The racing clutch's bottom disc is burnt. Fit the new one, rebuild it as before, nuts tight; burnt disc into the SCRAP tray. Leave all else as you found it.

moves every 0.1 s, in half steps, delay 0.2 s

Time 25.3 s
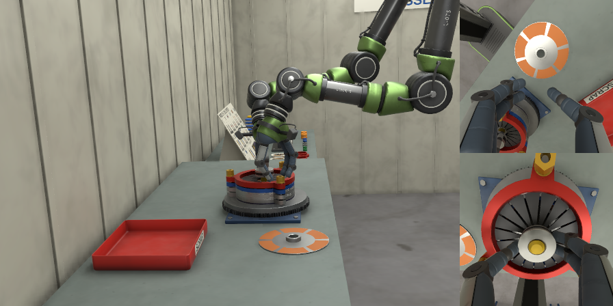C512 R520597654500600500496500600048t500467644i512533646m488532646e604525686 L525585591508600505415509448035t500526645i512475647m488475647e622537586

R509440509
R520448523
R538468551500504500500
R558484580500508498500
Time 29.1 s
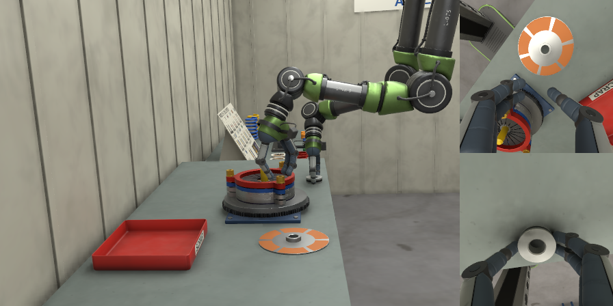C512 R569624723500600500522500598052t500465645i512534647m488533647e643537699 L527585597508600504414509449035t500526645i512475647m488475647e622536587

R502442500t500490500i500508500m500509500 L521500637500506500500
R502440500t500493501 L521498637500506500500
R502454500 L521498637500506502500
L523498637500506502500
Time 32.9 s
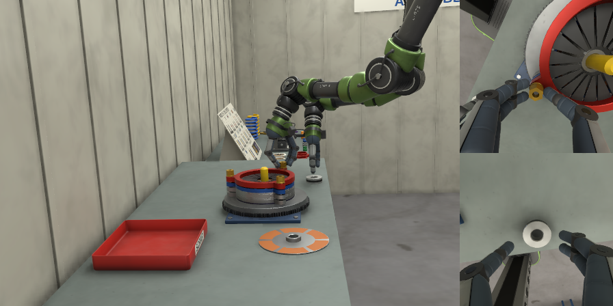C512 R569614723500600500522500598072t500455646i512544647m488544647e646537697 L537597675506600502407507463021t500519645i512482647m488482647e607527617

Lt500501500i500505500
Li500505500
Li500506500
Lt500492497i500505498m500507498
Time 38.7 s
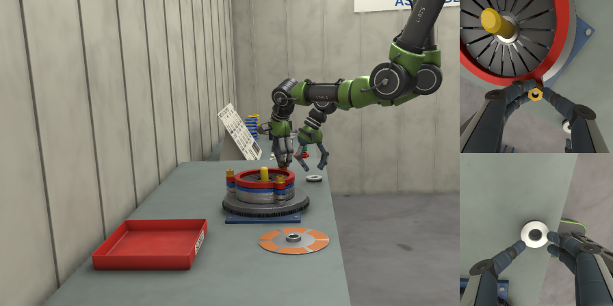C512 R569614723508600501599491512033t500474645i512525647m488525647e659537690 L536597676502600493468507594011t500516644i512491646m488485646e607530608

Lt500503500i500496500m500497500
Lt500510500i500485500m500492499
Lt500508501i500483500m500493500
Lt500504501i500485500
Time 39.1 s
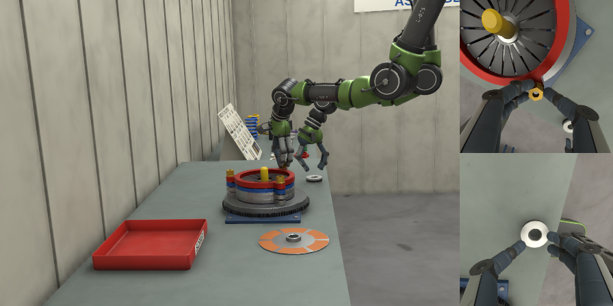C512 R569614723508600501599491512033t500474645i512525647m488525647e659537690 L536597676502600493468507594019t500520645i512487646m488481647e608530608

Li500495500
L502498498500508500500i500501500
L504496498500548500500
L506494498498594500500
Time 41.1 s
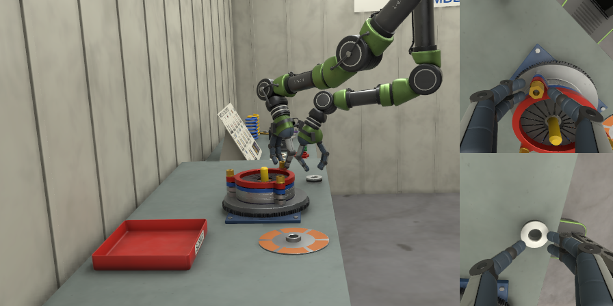C512 R569614723508600501599491512033t500474645i512525647m488525647e659537690 L537597676497600508535508407035t500527646i512475646m488475647e590511630

L502498494498658500500
L502496496498658502500
L500498496498658502500
L500498496498658502500
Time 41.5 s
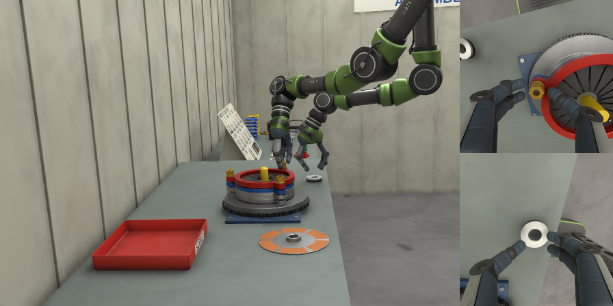C512 R569614723508600501599491512033t500474645i512525647m488525647e659537690 L537597676504600507451509413035t500527646i512475646m488475647e599519626

L500500498498658502500
L500502498500650504500
L498500498500610504500
hold
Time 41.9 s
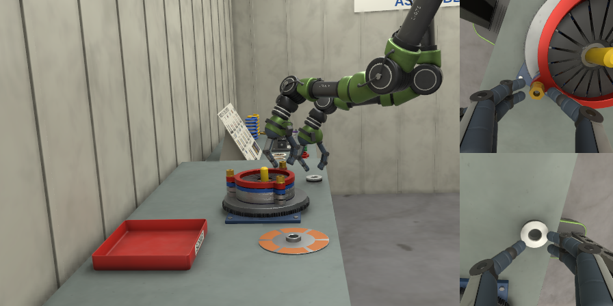C512 R569614723508600501599492512033t500474645i512525647m488525647e659537690 L537597676509600501402509482035t500527646i512475646m488475647e607527617

L500498498502526504500
hold
L502500498
hold
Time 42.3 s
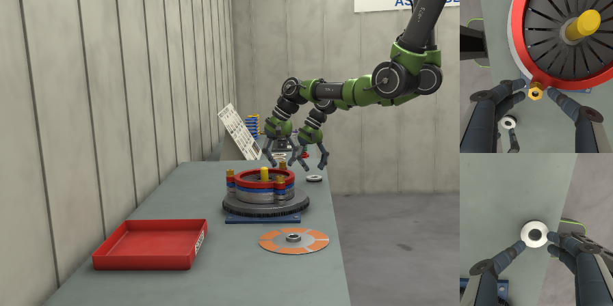C512 R569614723508600501599491512033t500474645i512525647m488525647e659537690 L536597676507600498402507519035t500527646i512475646m488475647e610529612

L502500498500500500500t500495500i500503501m500504500
Lt500488500i500511501m500512500
R502498498 L502498498t500488500i500511500m500512500
Li500509500m500508500
Lt500491496i500507497m500507497
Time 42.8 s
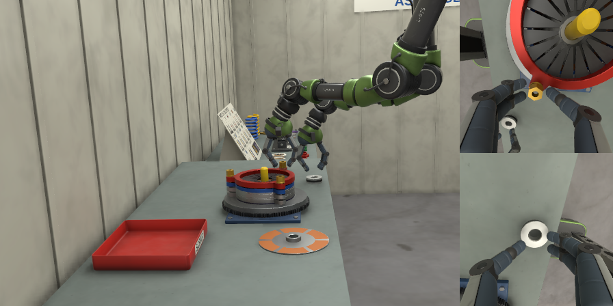C512 R569614723508600501599492512033t500474645i512525647m488525647e659537690 L536597676506600499402507519027t500522646i512478647m488479647e610530612

Lt500481490i500513494m500515493
L502500498500494500500t500478487i500516492m500518491
L504498496500458500500t500476487i500515493m500518491
L504496496500416500500t500474485i500518492m500521490
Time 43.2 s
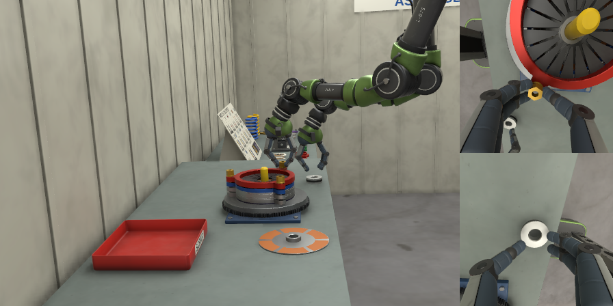C512 R569614723508600501599491512033t500474645i512525647m488525647e659537690 L536597676506600499402507519013t500515645i512486646m488485646e610530612

L504496496500378500500t500477488i500515494m500518492
L506496496500356500500t500474485i500517492m500521490
L506496496500344502500t500471483i500519491m500523489
L506496496498340502500t500470482i500521490m500524488
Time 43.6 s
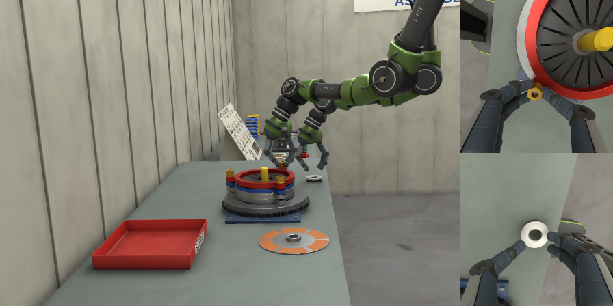C512 R569614723509600501599491512033t500474645i512525647m488525647e659537690 L536597676508600501402508485011t500514644i512487645m488486646e608528615

L506496496498340500500
L506494498498340500500m500525487
L506494498498338500500
L506494500496338498500
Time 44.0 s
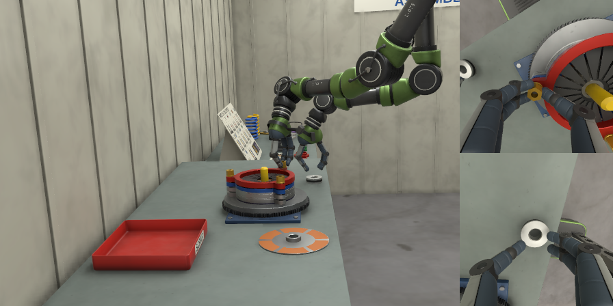C512 R569614723508600501599491512033t500474645i512525647m488525647e659537690 L537597675504600507447508415010t500514644i512488645m488486646e601521624

L504494500498338498500
L504494500498338498500
L504494500498338498500
L502494500500338498500
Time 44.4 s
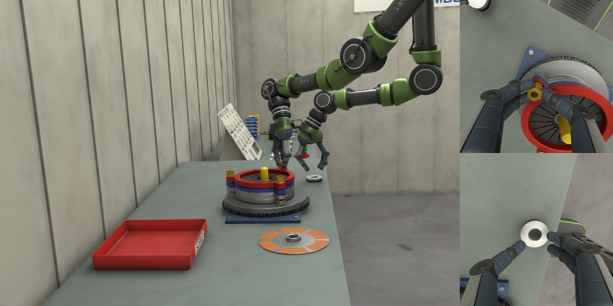C512 R569614723508600501599491512033t500474645i512525647m488525647e659537690 L537597675497600508532508406010t500514644i512488645m488487645e591512630

L502494500500338498500
L500494500502338498500
L500496500502338498500
L500496500502338498500
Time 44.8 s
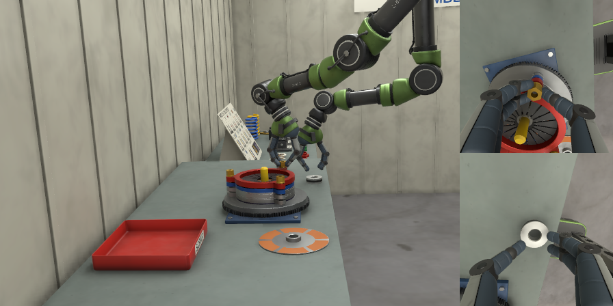C512 R569614723508600501599492512033t500474645i512525647m488525647e659537690 L537597676492600502593508464010t500514643i512487645m488487645e587511627

L500494498502338498500
L500494498504338498500
L500496496504338500500
L500496496504338500500
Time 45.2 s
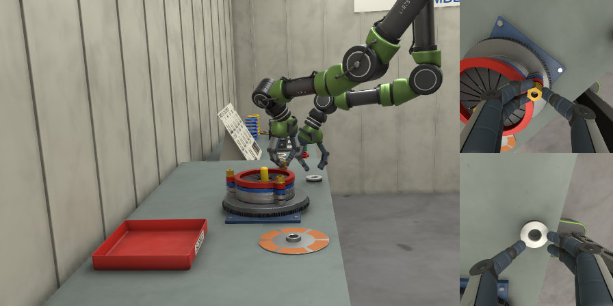C512 R569614723508600501599492512033t500474645i512525647m488525647e659537690 L537597676492600496592509539010t500514644i512487645m488487645e592519619

L500496494502338500500
L500494496504346502500
L502494496504386502500
hold
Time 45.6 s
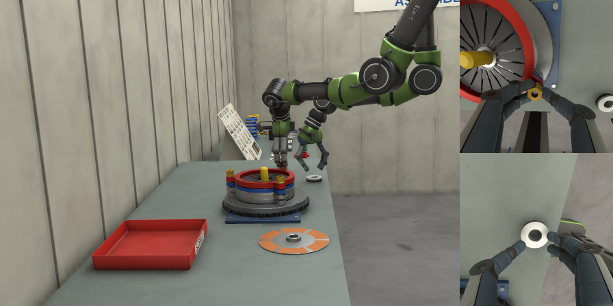C512 R569614723508600501599491512033t500474645i512525647m488525647e659537690 L537597676499600491517509598010t500514644i512488645m488487645e602527611

hold
hold
hold
hold
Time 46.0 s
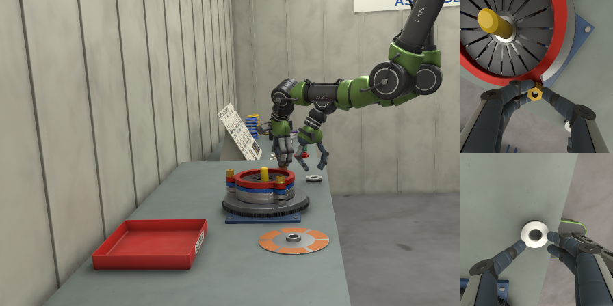C512 R569614723509600501599491512033t500474645i512525647m488525647e659537690 L536597676502600493469507595010t500514644i512488645m488487645e607530609

Lt500477487i500515493m500518491
Lt500492497i500505498m500506498
Lt500501500i500499500m500499500
Lt500502500i500498500m500498500
Lt500502500i500497500m500496500
Lt500502500i500496500m500496500
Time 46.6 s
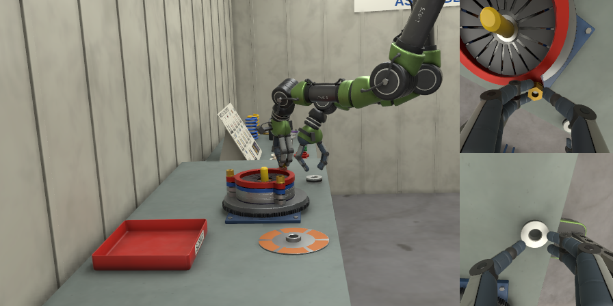C512 R569614723509600501599491512033t500474645i512525647m488525647e659537690 L537597676502600493468507595012t500516644i512487645m488487646e608530608

Lt500507500i500490500m500490500
Lt500509501i500490501m500492501
Lt500506501i500493501
Li500497501
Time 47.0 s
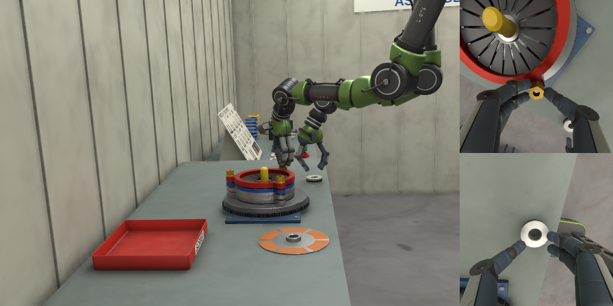C512 R569614723508600501599492512033t500474645i512525647m488525647e659537690 L537597676502600493468507595022t500521644i512482645m488481646e608530608

L500498498500508500500
L502496498500548500500m500499500
L504494498500594500500
L504496498500630500500
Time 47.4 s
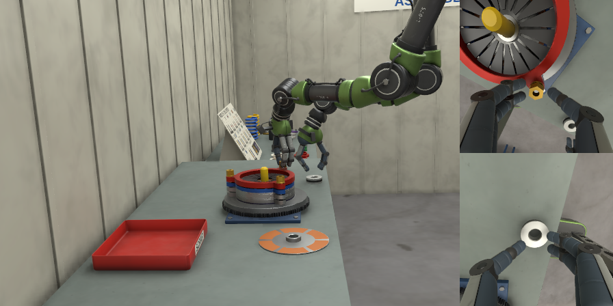C512 R569614723508600501599491512033t500474645i512525647m488525647e659537690 L537597676502600493469507595034t500527645i512475646m488476646e608530608

L504496500502648500500
L504496500502656500500
L504496500502658498500
L504496500502658498500
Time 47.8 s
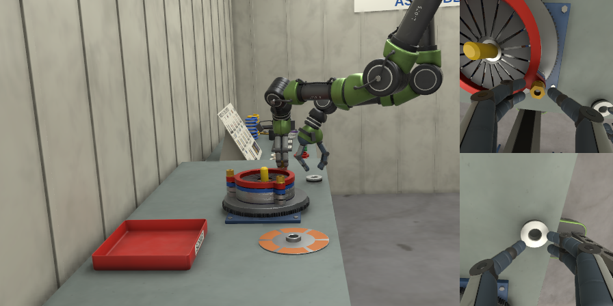C512 R569614723508600501599492512033t500474645i512525647m488525647e659537690 L537597675498600492527509596035t500527645i512475646m488475646e602527611

L504496498500658498500
L504496498500658496500
L506496498500658496500
L506496498500658496500
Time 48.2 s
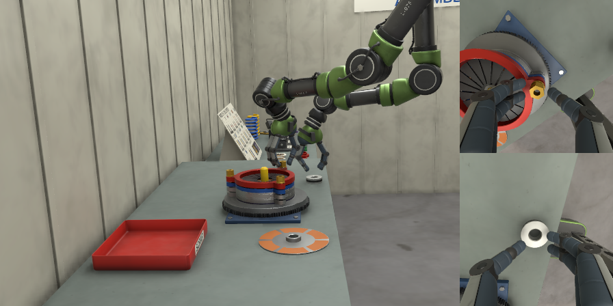C512 R569614723508600501599491512033t500474645i512525647m488525647e659537690 L537597675492600497591509541035t500527645i512475646m488475646e592519619

L506496496498658498500
L504496496498658498500
L504496496498658498500
L502496496498658498500
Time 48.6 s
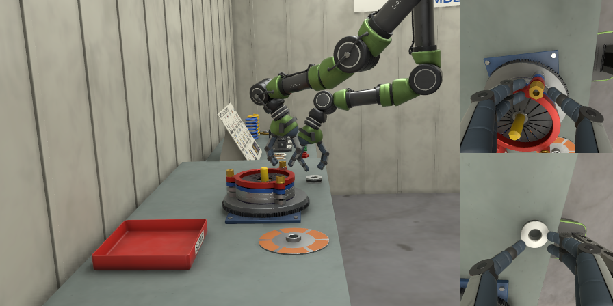C512 R569614723508600501599491512033t500474645i512525647m488525647e659537690 L537597675492600504590508457035t500527645i512475646m488475646e587511627

L502496496498658500500
L502498494496658500500
L502498494496658500500
L500498494496658500500
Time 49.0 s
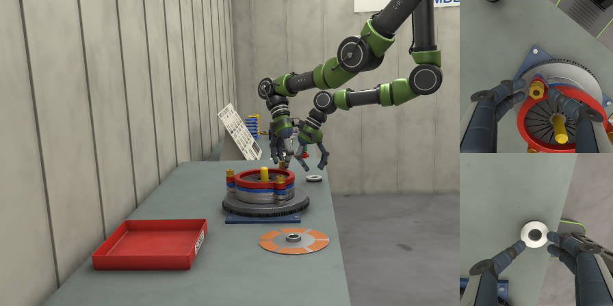C512 R569614723508600501599491512033t500474645i512525647m488525647e659537690 L537596676498600508525508403035t500527645i512475646m488475646e592513630

L500496496498660502500
L500496496498660502500
L502498496498658502500
L502500498500658502500
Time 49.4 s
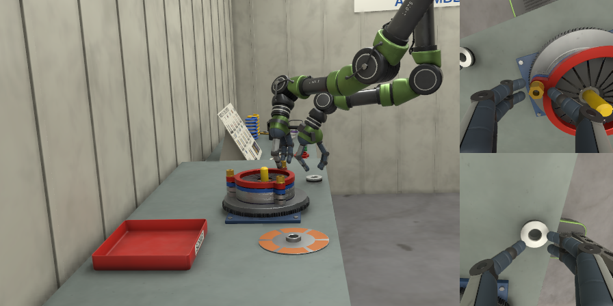C512 R569614723508600501599492512033t500474645i512525647m488525647e659537690 L537596676505600506442508419035t500527645i512475646m488475646e601521624

L500502498500650504500
L498502498500610504500
hold
hold
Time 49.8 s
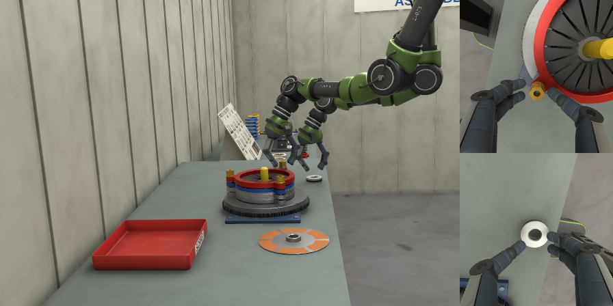C512 R569614723508600501599492512033t500474645i512525647m488525647e659537690 L537597676509600500401509492035t500527645i512475646m488475646e608528614

L500498498
hold
hold
Lt500496500i500504500m500504500
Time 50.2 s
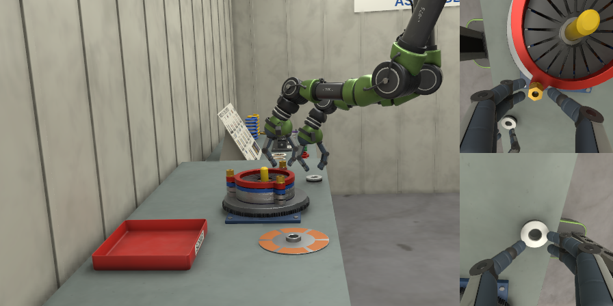C512 R569614723508600501599491512033t500474645i512525647m488525647e659537690 L536597676507600498402507519035t500527645i512475646m488475646e610529612

Lt500488500i500511500m500512500
Lt500488500i500511500
Lm500508500
Lt500493497i500506498m500506498
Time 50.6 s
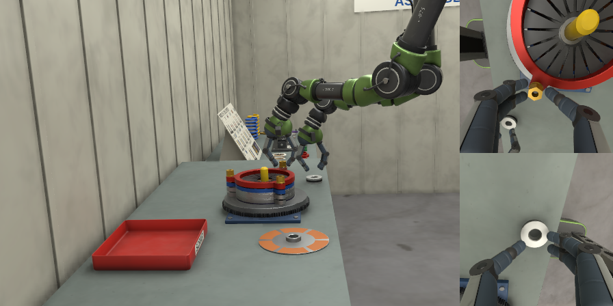C512 R569614723508600501599492512033t500474645i512525647m488525647e659537690 L536597676507600498402507519022t500520646i512481647m488481647e610530612

Lt500481490i500514494m500516493
L502500498502494500500t500477487i500516492m500519491
L504498498502460500500
L504496496500418500500t500476487i500516493m500520491
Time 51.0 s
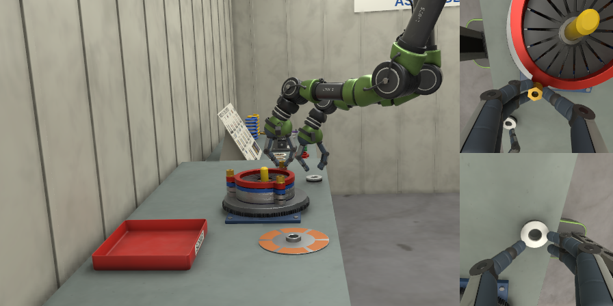C512 R569614723509600501599491512033t500474645i512525647m488525647e659537690 L536597676507600498402507519012t500515644i512487645m488485646e610530612

L506496496500382500500t500478488i500515493m500518491
L506496496500360500500t500475486i500517492m500521490
L506496496498348502500t500472484i500519491m500523489
L506496496498342502500t500470482i500520490m500524488
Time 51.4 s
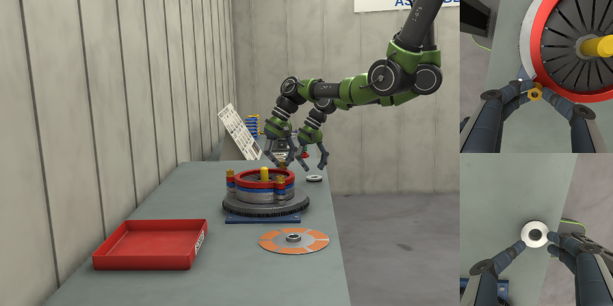C512 R569614723509600501599491512033t500474645i512525647m488525647e659537690 L536597675508600502403508476011t500515644i512488645m488486646e608528615

L506496498496342502500
L506494498498342500500
L506494498498342500500
L504494500498340500500
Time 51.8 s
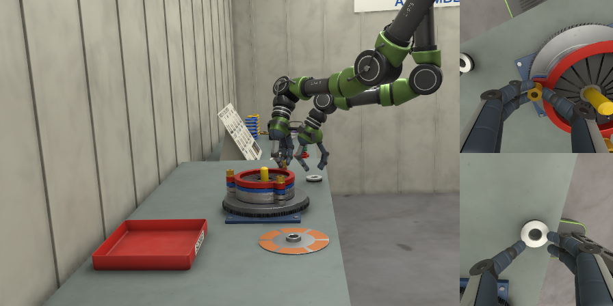C512 R569614723508600501599491512033t500474645i512525647m488525647e659537690 L537597675503600507454508411010t500514643i512488644m488486645e601521623

L504494500498340498500
L504494500498342498500
L502494500498342498500
L502494500500342498500
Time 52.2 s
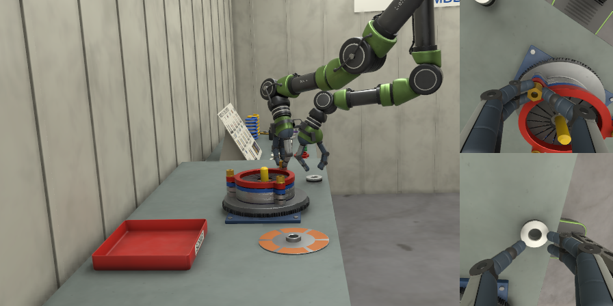C512 R569614723508600501599492512033t500474645i512525647m488525647e659537690 L537597675496600508538509408010t500514643i512488645m488486645e592513629

L502494500500340498500
L500494500502340498500
L500494500502340498500
L500494498502340498500
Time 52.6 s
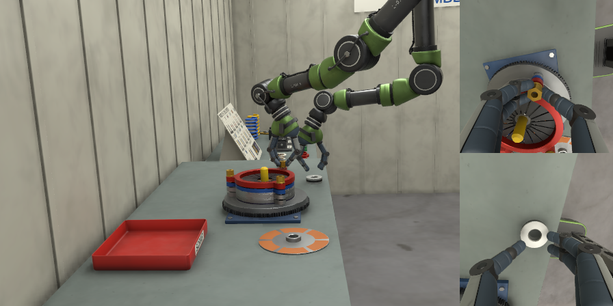C512 R569614723508600501599492512033t500474645i512525647m488525647e659537690 L537597676492600502595509469010t500514643i512488645m488486645e588511627

L500494498502340498500
L500494498504340498500
L500494498504340500500
L500494496504348500500
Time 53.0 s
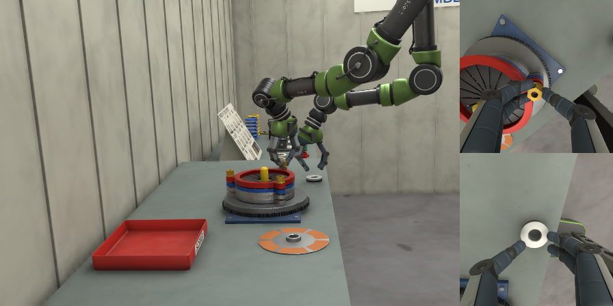C512 R569614723508600501599492512033t500474645i512525647m488525647e659537690 L537597676493600495585509553010t500514643i512488645m488486645e592519619

L500494496504388500500
hold
hold
hold
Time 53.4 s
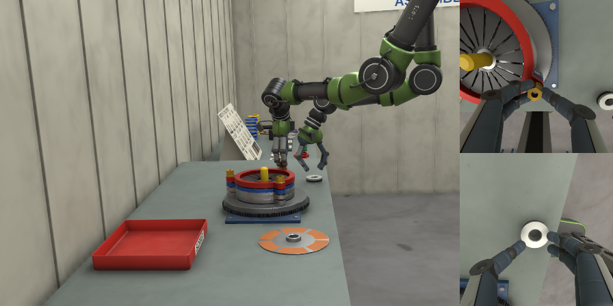C512 R569614723508600501599491512033t500474645i512525647m488525647e659537690 L537597676498600492527508596010t500514643i512488645m488486645e601526612

L504496496
hold
Lt500478488i500515493m500519491
Lt500492497i500505498m500507498
Lt500501500i500499500m500499500
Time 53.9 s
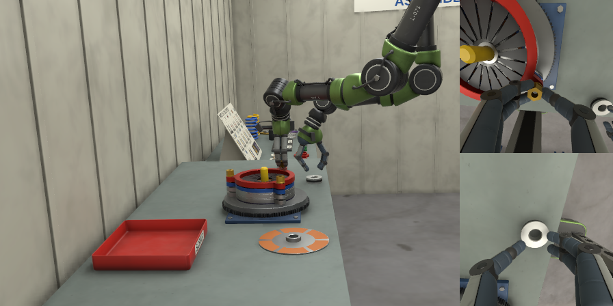C512 R569614723508600501599491512033t500474645i512525647m488525647e659537690 L537597676498600493520507598010t500514643i512488645m488486645e602527611

Lt500502500i500498500m500498500
Lt500502500i500497500m500497500
Lt500503500i500496500m500496500
Lt500507500i500490501m500491500
Lt500509501i500489501
